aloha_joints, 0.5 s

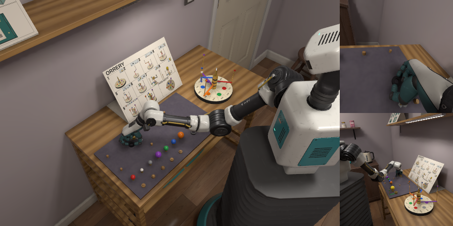R joints 33 6 71 20 -65 2, 623 -231 808, 0 25 -97, 100 -1 0, 14, tips 18 26 107, 17 66 108, 6 44 69, -10 40 61, -21 40 56. Torso joints 353. Base. Camera 468 540 1902, -3 -67 -75, -100 4 0
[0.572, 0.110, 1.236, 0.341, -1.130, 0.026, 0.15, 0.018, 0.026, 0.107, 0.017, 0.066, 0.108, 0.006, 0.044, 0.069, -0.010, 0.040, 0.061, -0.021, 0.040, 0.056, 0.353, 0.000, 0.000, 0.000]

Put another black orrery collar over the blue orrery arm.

[0.576, 0.115, 1.281, 0.339, -1.178, 0.043, 0.11, 0.018, 0.028, 0.105, 0.018, 0.062, 0.106, 0.006, 0.044, 0.067, -0.010, 0.041, 0.059, -0.021, 0.041, 0.054, 0.353, 0.000, 0.000, 0.000]
